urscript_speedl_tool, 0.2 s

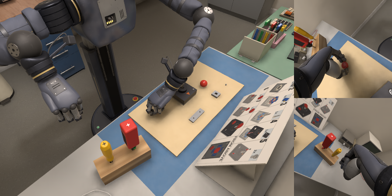R -221 474 343, 0 100 0, 70 0 -71, 0, tips 21 44 80, 17 47 124, 7 43 74, -10 40 67, -22 39 60. L 12 704 525, 0 100 0, 87 0 49, 28, tips 15 -25 124, 24 -67 125, 6 -69 125, -10 -40 66, -21 -39 59. Base. Camera 1585, -4 77 64, 100 5 0

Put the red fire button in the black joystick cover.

speedl(in_tool([0.000, 0.000, 0.000, 0.00, 0.00, 0.00]), a=5) # right
rq_move(254) # right
set_thumb([0.000, 0.000, 0.000]) # right
set_index([0.000, 0.000, 0.000]) # right
set_middle([0.000, 0.000, 0.000]) # right
set_ring([0.000, 0.000, 0.000]) # right
set_little([0.000, 0.000, 0.000]) # right
speedl(in_tool([0.000, 0.000, 0.000, 0.00, 0.00, 0.00]), a=5) # left
rq_move(200) # left
set_thumb([0.000, -0.009, 0.000]) # left
set_index([0.000, 0.015, 0.000]) # left
set_middle([0.000, 0.011, 0.000]) # left
set_ring([0.000, 0.000, 0.000]) # left
set_little([0.000, 0.000, 0.000]) # left
set_base([0.000, 0.000, 0.00])
